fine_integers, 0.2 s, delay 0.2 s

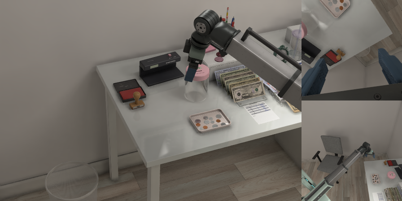R 231 884 353, 14 24 -96, -95 -23 -20, 94. Camera -1183 415 1353, 72 32 -61, 41 -91 1
23076,88412,35279,-22652,17430,487,9400

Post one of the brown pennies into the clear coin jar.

29715,84224,29108,-26451,7440,-2416,9400
